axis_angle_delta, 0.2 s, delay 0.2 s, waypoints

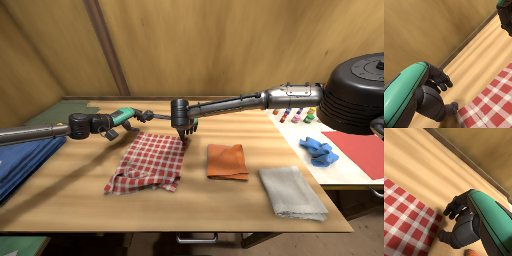R 554 34 873, 4 -1 -100, 99 -11 4, 29, tips 15 25 124, 21 69 125, 4 69 125, -12 70 122, -28 72 109. L 612 239 886, 41 -23 -88, -77 43 -47, 31, tips 15 -24 124, 21 -69 125, 4 -70 125, -13 -69 122, -27 -72 109. Base. Head 0 32. Camera 165 0 1261, 75 0 -66, 0 -100 0

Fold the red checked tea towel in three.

right position: 0.2 0.2 -0.4; rotation: -0.04 -0.15 0.99 0.7; gripper: 2.8; thumb: 0.0 0.0 0.0; index: 0.0 0.0 0.0; middle: 0.0 0.1 0.0; ring: 0.0 -0.1 0.0; little: 0.0 0.0 0.0
left position: 0.0 0.0 0.0; rotation: 0.43 0.88 -0.17 0.5; gripper: 3.0; thumb: 0.0 0.0 0.0; index: 0.0 0.0 0.0; middle: 0.0 0.0 0.0; ring: 0.0 0.0 0.0; little: 0.0 0.0 0.0
base: 0.0 0.0 0.0
head: -0.1 0.1
